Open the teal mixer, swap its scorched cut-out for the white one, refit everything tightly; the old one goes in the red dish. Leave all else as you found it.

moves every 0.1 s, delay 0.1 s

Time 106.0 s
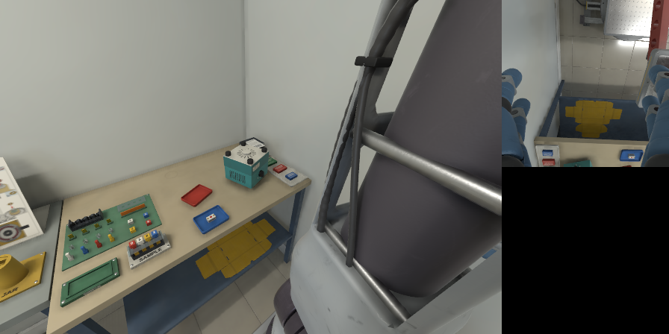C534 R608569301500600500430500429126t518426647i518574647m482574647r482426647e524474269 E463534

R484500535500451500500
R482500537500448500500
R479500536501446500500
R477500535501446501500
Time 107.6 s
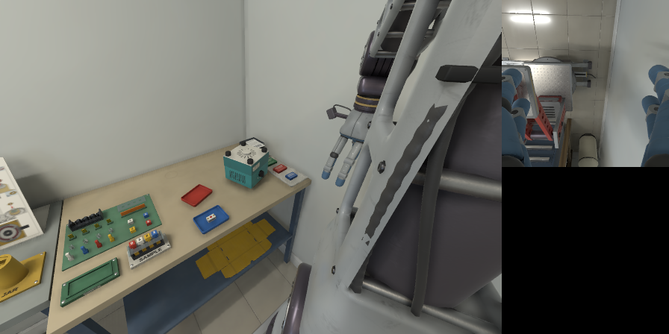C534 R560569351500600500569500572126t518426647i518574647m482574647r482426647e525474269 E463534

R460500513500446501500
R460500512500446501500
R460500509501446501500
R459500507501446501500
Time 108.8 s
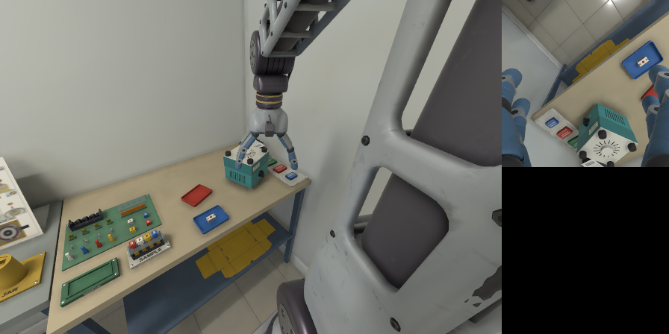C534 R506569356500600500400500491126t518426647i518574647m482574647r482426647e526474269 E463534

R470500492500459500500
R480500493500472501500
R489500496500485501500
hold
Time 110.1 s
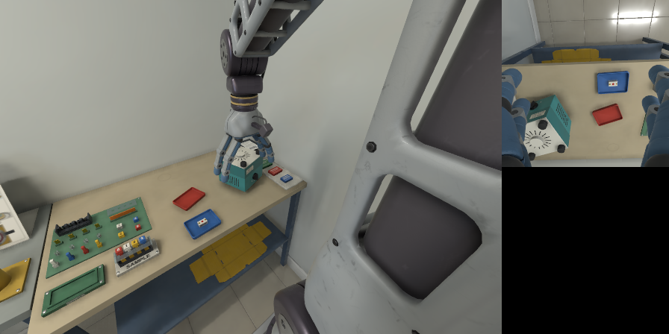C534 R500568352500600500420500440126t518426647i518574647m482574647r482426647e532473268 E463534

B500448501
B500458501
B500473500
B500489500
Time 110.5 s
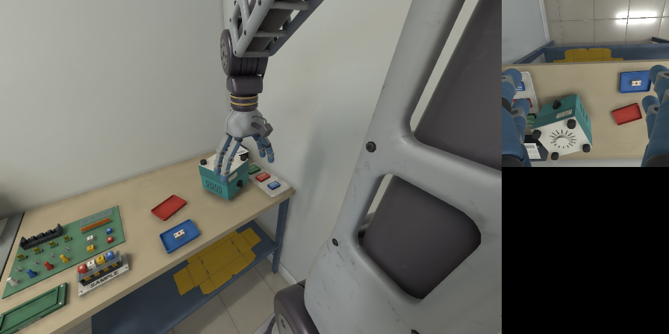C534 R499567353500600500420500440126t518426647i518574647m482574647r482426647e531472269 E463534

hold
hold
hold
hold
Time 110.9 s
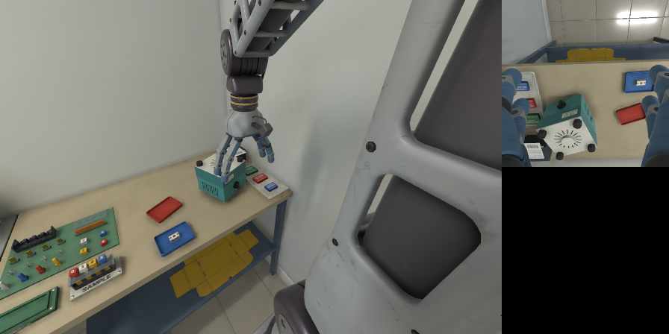C533 R496564354500600500420500440126t518426647i518574647m482574647r482426647e528469270 E463534

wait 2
R500499500e500504498
Re500508496
Re500512495
Re500515495
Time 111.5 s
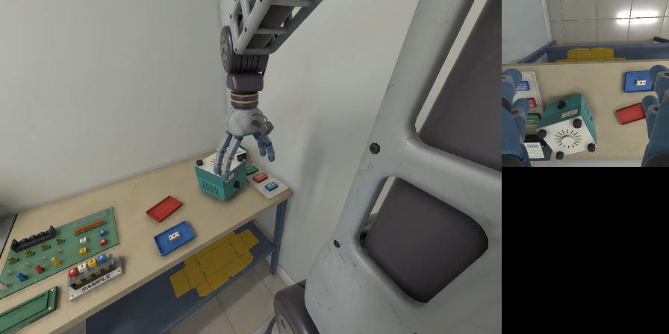C533 R497563354500600500420500440126t518426647i518574647m482574647r482426647e528469269 E463534

Re500518494
Re500520494
Re500520495
Re500520495
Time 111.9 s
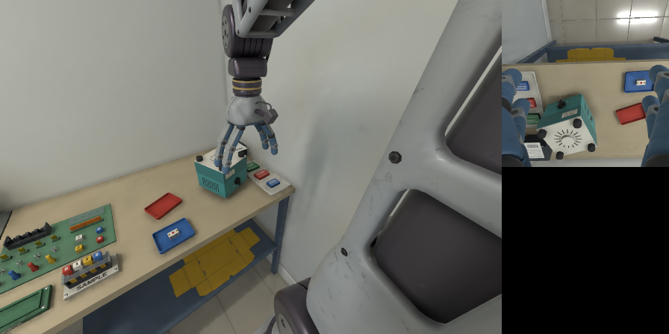C534 R500557353500600500420500440126t518426647i518574647m482574647r482426647e532471266 E463534

R500500500e500520496
Re499518497
Re500515498
R500501500e500511499
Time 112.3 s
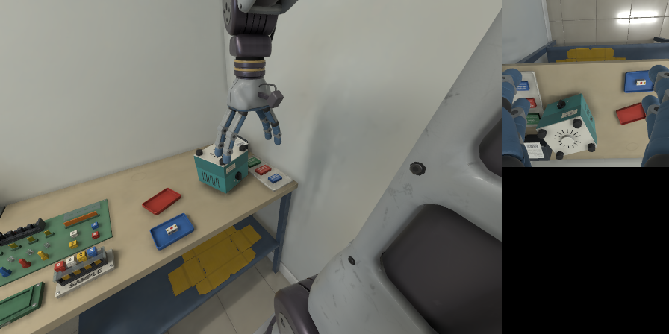C533 R500547351500600500419500441126t518426647i518574647m482574647r482426647e531470262 E463534

Re500508500
hold
hold
hold
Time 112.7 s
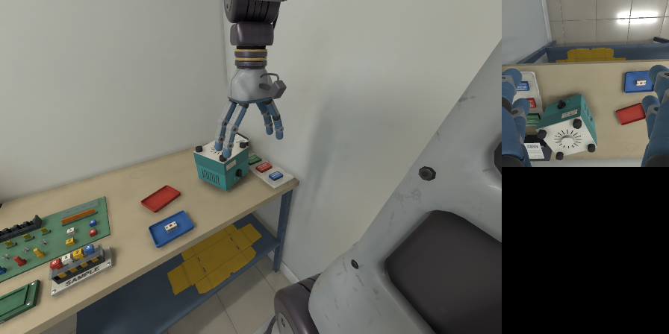C534 R501546348500600500420500440126t518426647i518574647m482574647r482426647e533472258 E463534

hold
E505501
E525507
E550514
E568519
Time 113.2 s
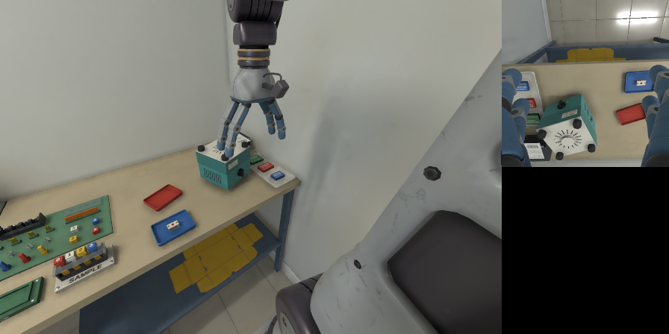C535 R497547349500600500419500441126t518426647i518574647m482574647r482426647e527473259 E464534

E564518
E543512
hold
hold
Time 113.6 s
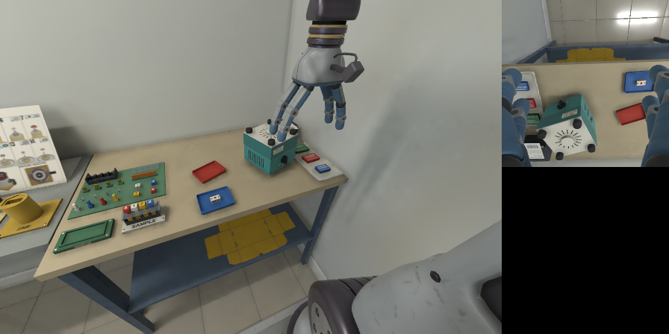C539 R532546343500600500407500464126t518426647i518574647m482574647r482426647e539472249 E479538

hold
hold
hold
hold
R501500504500512500500t500502500i500498500m500498500r500502500
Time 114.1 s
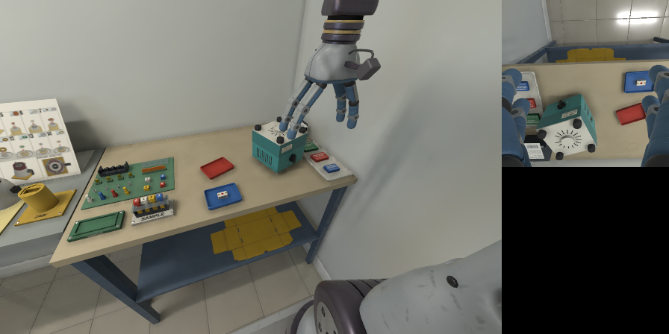C540 R538546342500600500405500468126t518426647i518574647m482574647r482426647e540472247 E481539

R501500508500527500500t500506500i500494500m500494500r500506500
R502500515500540500500t500509500i500491500m500491500r500509500
R503499521500549500500t500510500i500490500m500490500r500510500
R504500529500554500500t500509500i500490500m500490500r500510500
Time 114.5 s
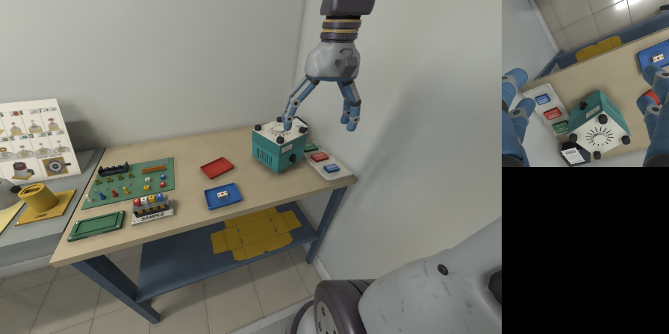C540 R539546346500600500401500513115t518434647i518566647m482566647r482434647e540472250 E481539

R504500533500555500500t500507500i500490500m500490500r500510500
R504500535500555500500t500506500i500489500m500489500r500511500
R504500535500555500500t500505500i500489500m500489500r500511500
R505500535500555500500t500506500i500489500m500489500r500511500
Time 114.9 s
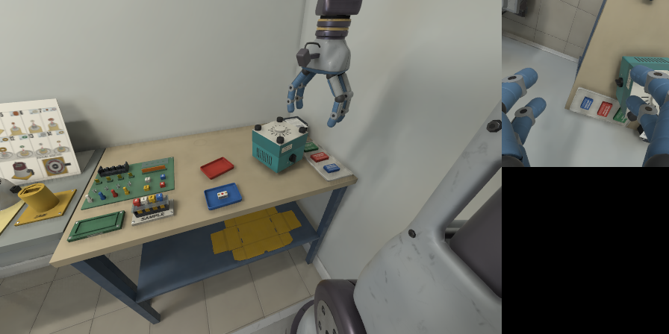C540 R540546360500600500441500581093t518444647i518553647m482553647r482447647e540471264 E481539

R505500535500555500500t500507500i500489500m500489500r500511500
R505500535501555500500t500508500i500489500m500489500r500511500
R504501535501555500500t500508500i500489500m500489500r500511500
R504500535500555500500t500509500i500495500m500495500r500505500
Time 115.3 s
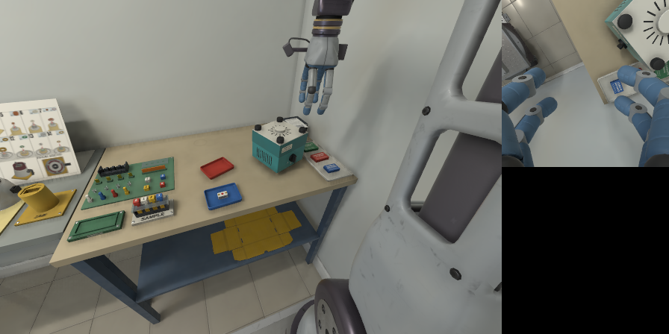C540 R543546376500600500519500598071t518453647i518540647m482540647r482460647e540473279 E481539

R505500535500555500500t500509500i500495500m500495500r500505500
R505500535500555499500t500509500m500496500
R505500535500555499500t500505500i500497500
R504500535501555500500t500505500
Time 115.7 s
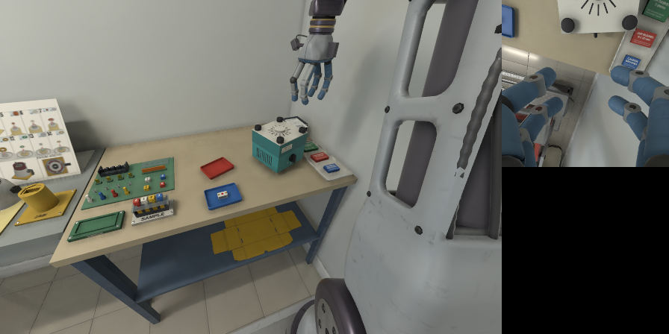C540 R545546391500600499585500553054t518464647i518534647m482534647r482466647e541478294 E481539

R505500534501555500500t500507499i500489498m500490498r500511498
R504505533500555500500t500502500i500499500m500500499r500501500
R504514532500555500500m500502500r500499500
R503530527500555499500
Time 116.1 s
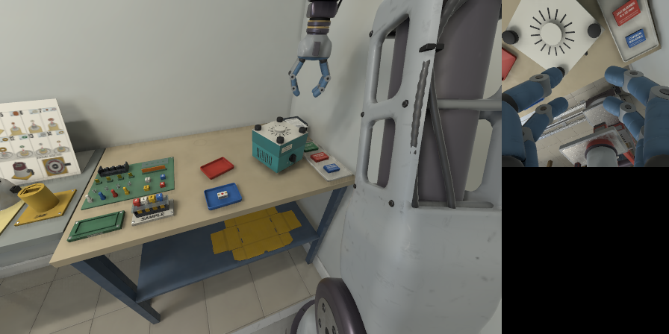C540 R547548405499600499597500474044t518469647i518529647m482529646r482471646e542484309 E481539

R503545521500555499500i500502500
R501552514501555500500
R501549509501552500500
R500536504500541500500
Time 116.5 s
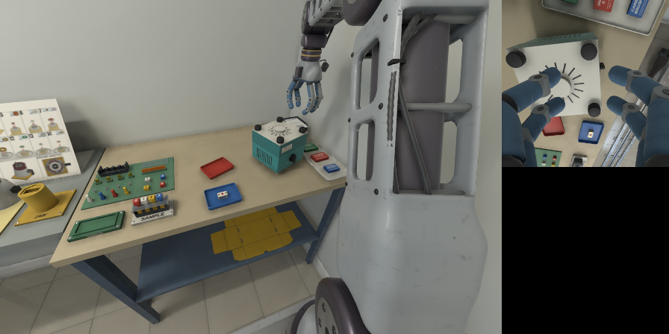C540 R548567413500600500548500412048t518467647i518532647m482532647r482468647e543490319 E481539

R500523501500528500500
R500509499501514500500
hold
hold
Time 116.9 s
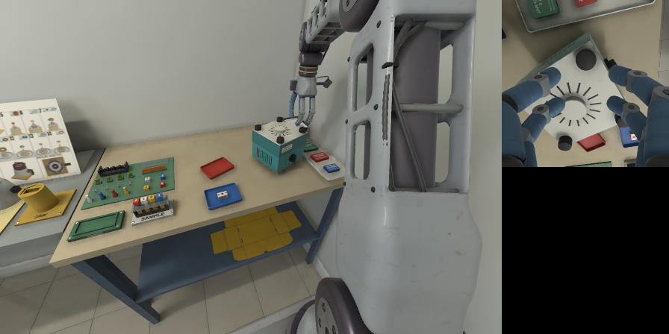C540 R548575414500600500514500401048t518467647i518532647m482532647r482468647e543492321 E481539

hold
R501509500499500499500t500503500i500498500m500498500r500502500
R502517500t500506500i500495500m500495500r500505500
R502521500i500495500r500505500
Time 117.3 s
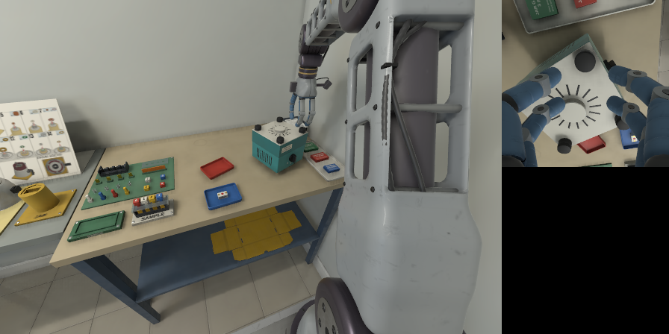C540 R548578414500600499514499401046t518469647i518531647m482531647r482469647e543492322 E481539

R502519499t500505500i500495500m500495500r500505500
R501516500t500505499i500493499m500493499r500507499
R500510500t500514496i500481495m500482495r500518495
R500505500t500500499i500499500m500499500r500501500
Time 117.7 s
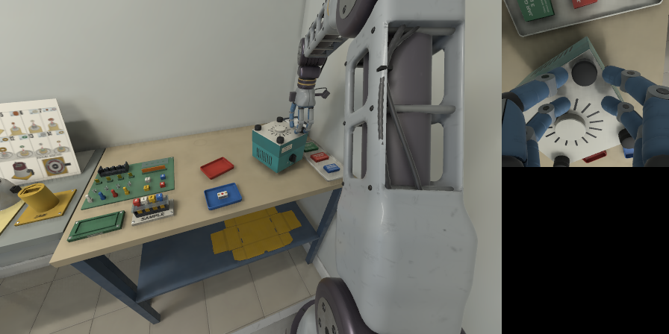C540 R549585414500600499514499401031t518476646i518524646m482524646r482476646e543493324 E481539

Rt500496501i500505501r500495501
Rt500494501i500507501
Rt500497501i500504501m500504501r500496501
Rt500501500i500498500m500499500r500501500
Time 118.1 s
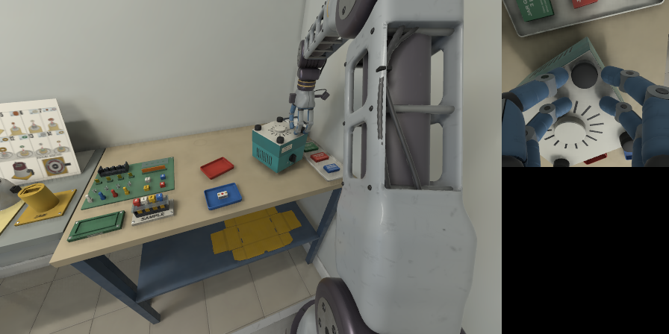C540 R549586414500600499514499401034t518475646i518525646m482524646r482476646e543494324 E481539

Rt500506500i500494500m500495500r500506500
R500500500500499500500t500509500i500490500r500509500
Rt500505500i500495500m500495500r500504500
R500500500500498500500t500499500i500499500m500495500r500505500
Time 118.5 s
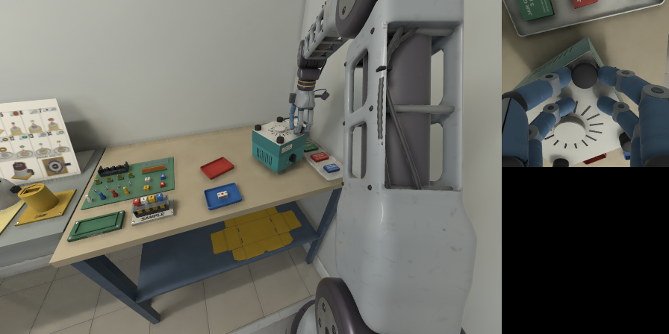C540 R549586414500600499515499401024t518480647i518520647m482520646r482481646e543494324 E481539

R500500499500494500500i500500499m500495500
R500500498500489500500t500505499i500493498m500496499r500504499
R501500497500479500500t500512496i500483494m500489495r500512495
R502500496500468500500t500518493i500475490m500481491r500520491
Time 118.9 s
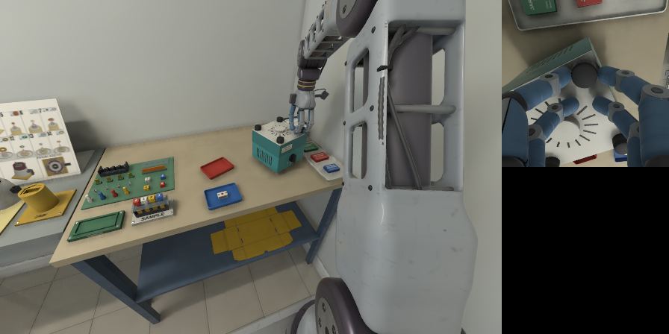C540 R549586413501600499527499404024t518480647i518520647m482515646r482486646e543493323 E481539

R504500494500456501500t500519493i500474489m500482491r500519491
R506500493500447501500t500519493i500473488m500488494
R507500494500443500500
R508500496500442500500i500474489
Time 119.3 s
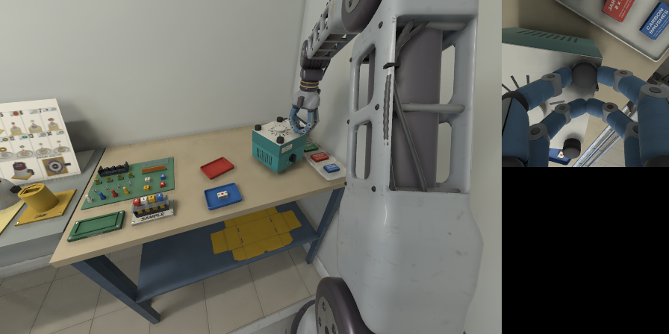C540 R551586411500600500582500443021t519481647i518518646m482506642r482495642e544492321 E481539

R509500498500442500500
R509500500500441500500
R509500502500441500500
R509501504500442500500
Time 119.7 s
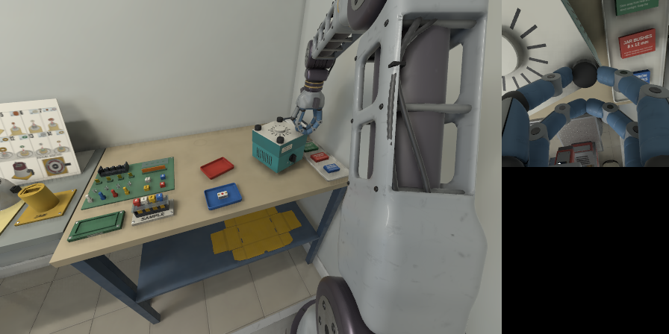C540 R554586410500600500597500526021t519481647i518518647m482506642r482495642e545491321 E481539

R508500505500442500500
R506500507500442500500
R504501508500441500500
R503500509500441500500
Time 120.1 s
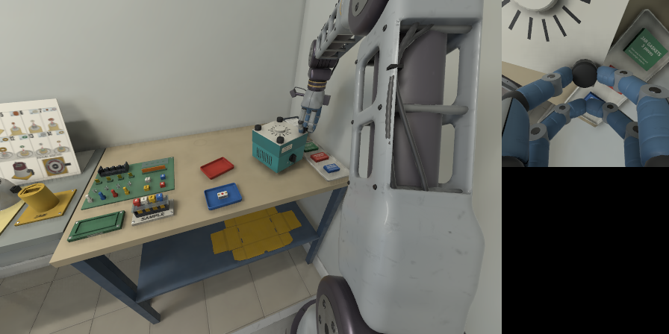C540 R557586413500600500543500590021t519481647i518518647m482506642r482495642e547493322 E481539

R501500509500442500500
R499500509500442500500
R497500509500441500500
R495500508500441500500
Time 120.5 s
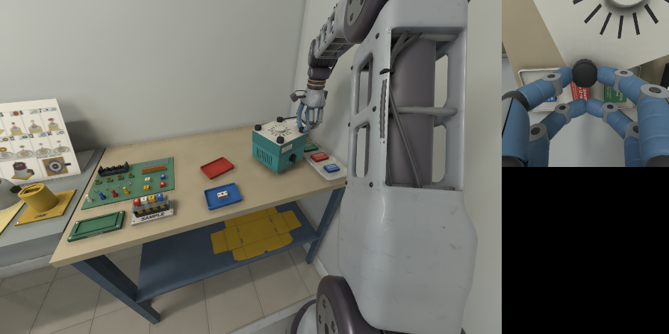C540 R557586417500600500459500591021t519481647i518519647m482506642r482495642e547495325 E481539

R494500506500442500500
R493500505500442500500
R492501503500442500500
R491501501500442500500
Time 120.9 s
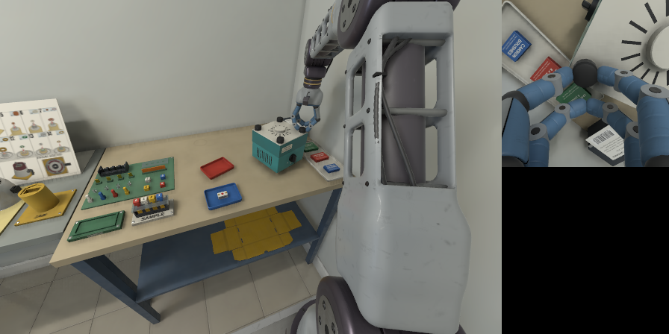C540 R555586419500600500404500528021t519482647i518519647m482506642r482495642e546497328 E481539

R491500499500441500500
R491500497500441500500
R492501496500442500500
R494501494500443500500
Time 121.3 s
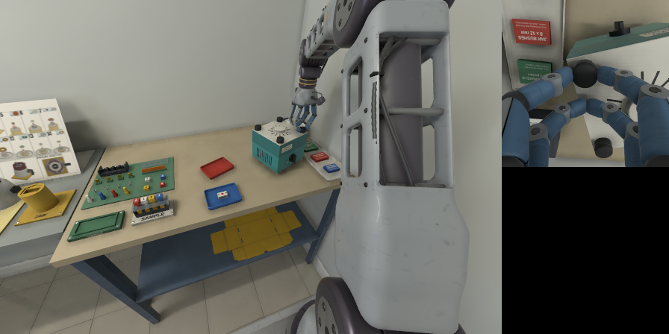C540 R551585418500600500416500445021t519481647i518519647m482506642r482495642e544497327 E481539

R496500494500451500500
R497500495500462500500
R498501497500479500500
R500501499500492501500
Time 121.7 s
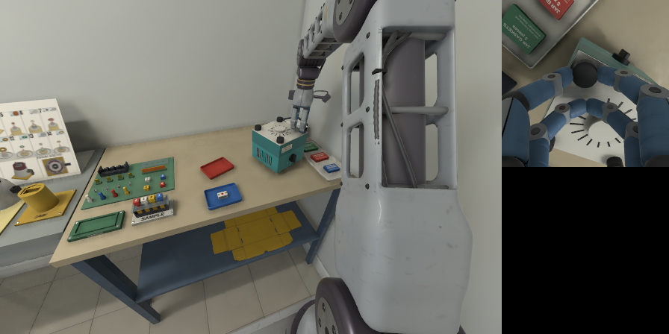C540 R549585416501600500467500406021t519481647i518519647m482506642r482495642e543495326 E481539

hold
hold
R500501500500502500500t500514495i500480492m500491496r500508496
R500501501500505500500t500505499i500493498m500497499r500503499
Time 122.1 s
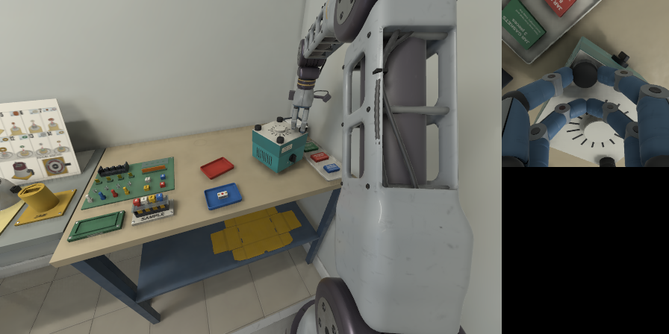C540 R549585416500600500469500405021t519481647i518519647m482506642r482495642e544495325 E481539

R501501502500516500500t500499500i500501500m500501500r500499500
R502501504500530500500
R504500506500544500500m500501500
R506500506500554500500t500500499i500501500r500499500
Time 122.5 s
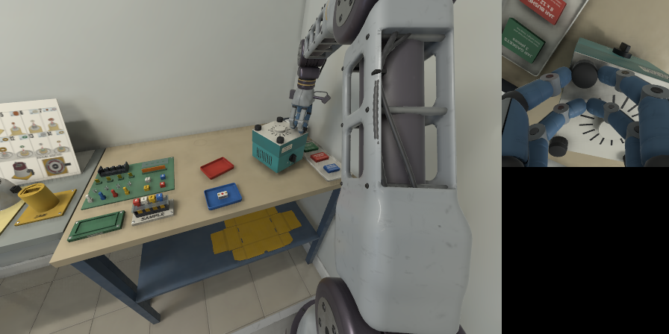C540 R549586417500600500441500419025t518479647i518521647m482508642r482493642e544496326 E481539

R508500505500558500500t500498500i500502500m500502500r500497500
R509500504500559500500t500495500i500505500m500509502r500490502
R509500502500560499500t500495500i500504500m500512503r500487503
R509500499500560499500t500498500i500502500m500511503r500488503
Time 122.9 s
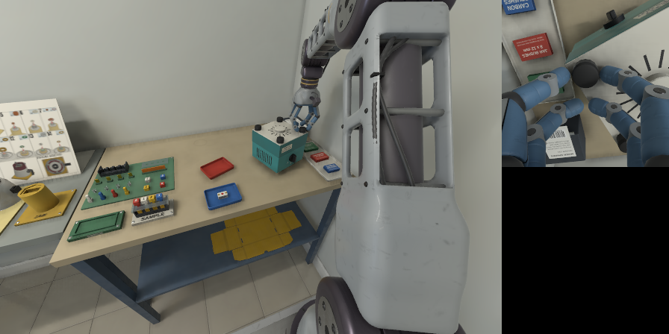C540 R553586419500600500400500492032t518476647i518524647m482513643r482488643e545497328 E481539

R509500497500559500500t500501499i500499499m500508502r500492502
R508500496500559500500r500495501
R507500494500559500500t500501500i500499500m500503501r500497501
R505500492500559500500
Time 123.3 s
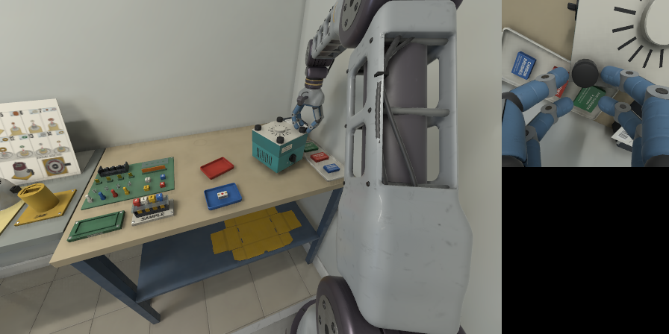C540 R556586418500600499430501572032t518476646i518524646m482522646r482478646e547497327 E481539

R503500491500560500500
R501500491500560500500
R500499491500559499500
R498500491500559499500
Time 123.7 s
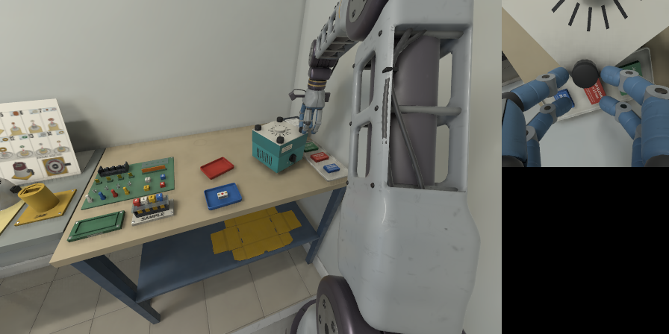C540 R558586414500600500512500599032t518476647i518524647m482523647r482476647e547494324 E481539

R495500492500559500500
R494500493500559500500
R493500495500559500500
R492500496500560500500
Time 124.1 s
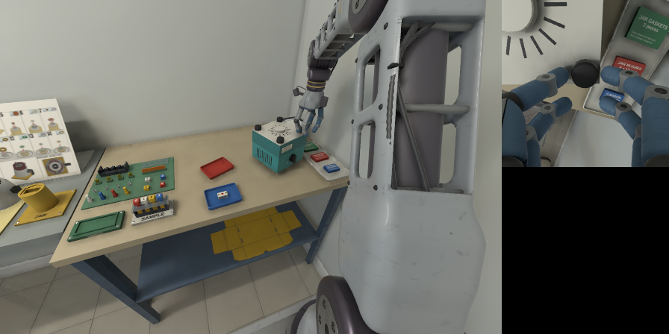C540 R556586411500600499584500555032t518476647i518524647m482523647r482476647e546492322 E481539

R491500498500560500500
R491500500500559500500
R491500502500559499500
R491500504500559499500
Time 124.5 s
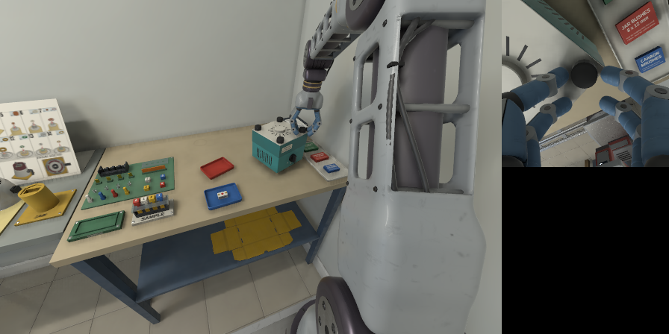C540 R552586410500600500595500470032t518476647i518524647m482523647r482476647e545492321 E481539

R493500506500559500500
R495500507500558500500
R496500507500550500500
R497501505500538500500
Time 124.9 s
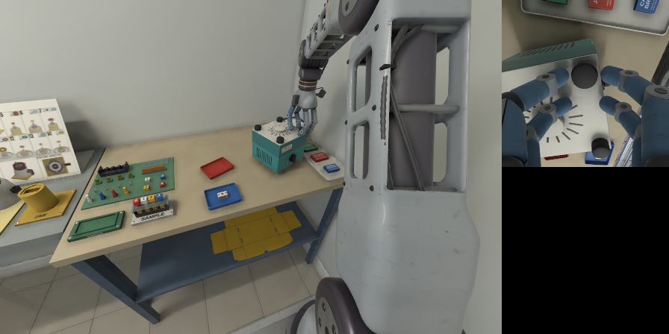C540 R549586413500600499540499408032t518476647i518524647m482523647r482476647e544493323 E481539

R499500503500522500500
hold
hold
hold
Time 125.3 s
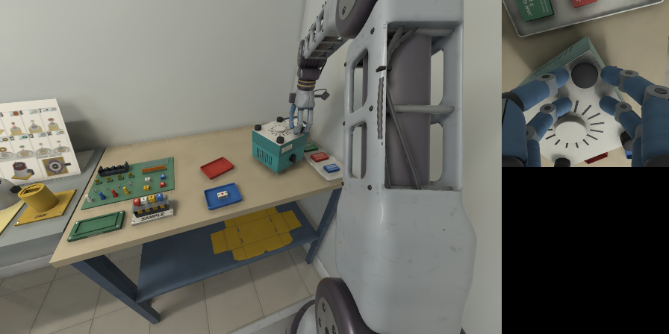C540 R549586414500600499514499401032t518476647i518524647m482523647r482476647e543494324 E481539

R500500500500499500500t500504500i500496500m500497500r500503500
R500500500500498500500t500505500i500494500m500495500r500505500
R500500499500497500500t500505500m500495500
R500500499500495500500i500498500m500495500r500505500
R501500497500484500500t500500499i500500499m500495500r500505500
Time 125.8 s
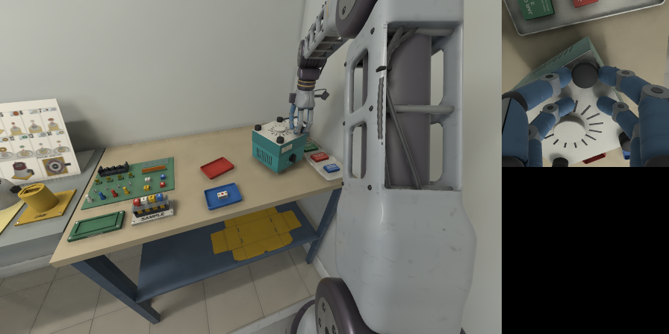C540 R549586414500600499516499401025t518479647i518520647m482519647r482480647e543494324 E481539

R502500495500470500500t500504499i500494498m500496499r500504499
R504500494500456500500t500511496i500484494m500488495r500512495
R505500494500447500500t500518494i500476491m500481491r500519491
R507500494500442500500t500519493i500474489m500481491r500519491
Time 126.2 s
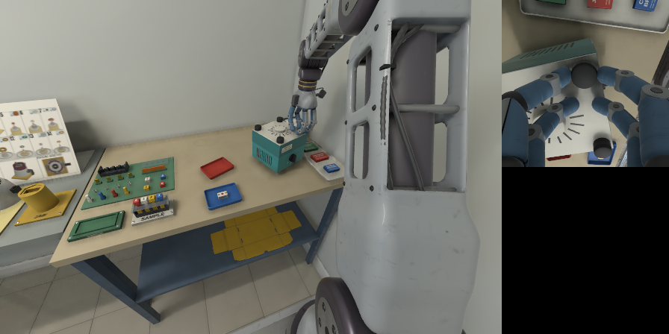C540 R549586412500600500555499416023t519480647i518519646m482513645r482487645e544493322 E481539

R508500495500441500500t500519492i500474489
R509500497500441501500
R509500499500441501500
R509500501500441500500
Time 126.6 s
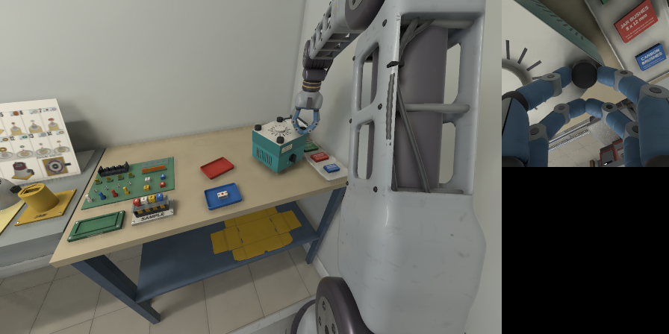C540 R553586410500600500599500487021t519481647i518518646m482505642r482494642e545491321 E481539

R509500503500440500500
R508500505500440500500
R506500506500441500500
R505500508500441500500
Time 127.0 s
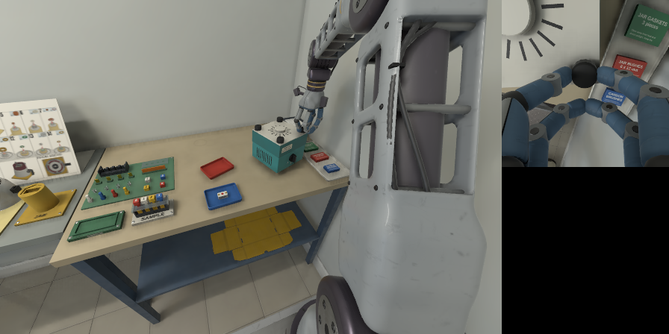C540 R556585411500600500573500569021t519481646i518518646m482505642r482494642e547492322 E481539

R503500509500441500500
R501500509500441500500
R499500509500441500500
R497500509500440500500
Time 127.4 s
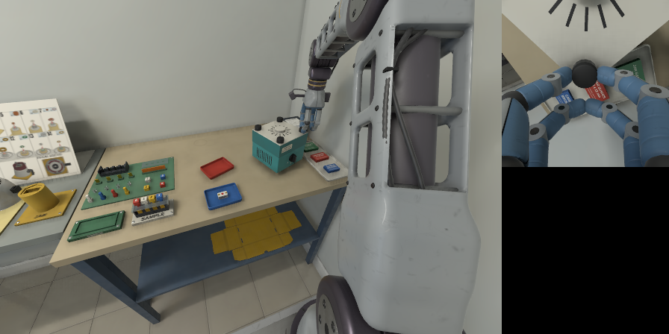C540 R558585415500600500494500600021t519481646i518518646m482505642r482494642e547495325 E481539

R496500508500440500500
R494500506500441500500
R493500505500441500500
R492500503500441500500
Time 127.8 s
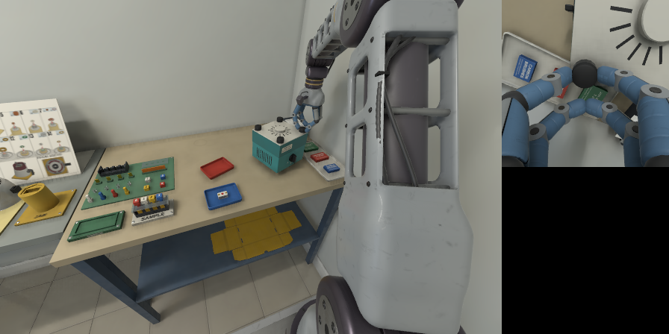C540 R556585418500600500419500559021t519481646i518519646m482505642r482494642e547497327 E481539

R491500501500441500500
R491500499500441500500
R492500498500440500500
R493500496500440500500
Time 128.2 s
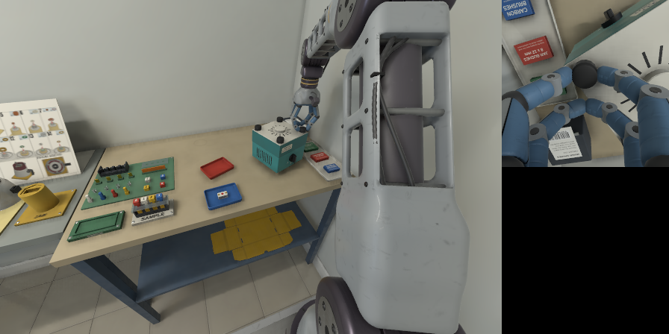C540 R552585419500600500403500476021t519481646i518519646m482505642r482494642e545497328 E481539

R494500494500443500500
R495500494500451500500
R497500495500462500500
R498500497500478500500
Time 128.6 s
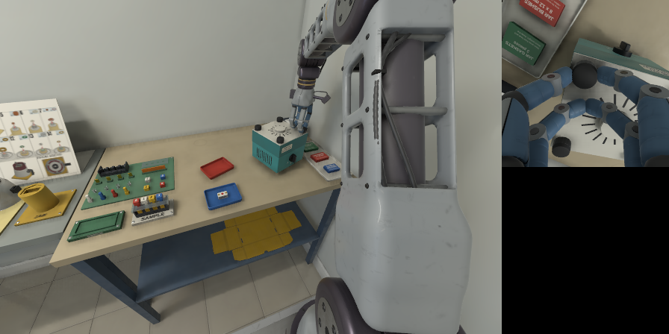C540 R549585417500600500457500409021t519481646i518519646m482505642r482494642e544495325 E481539

hold
hold
hold
hold
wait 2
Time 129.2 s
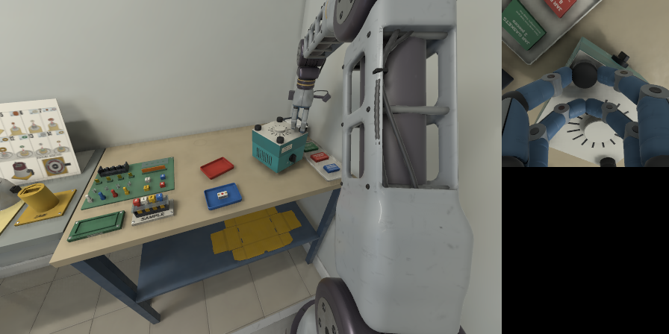C540 R549585416501600500469500405021t519481646i518519646m482505642r482494642e543495325 E481539

hold
Rt500509497i501486496m500494498r500506498
R499501501500504500500t500501500i500499500m500499500r500501500
R500501502500516500500t500499500i500501500m500501500r500499500
R502500504500530500500
R504500506500544500500t500500499i500501499m500501499r500499499
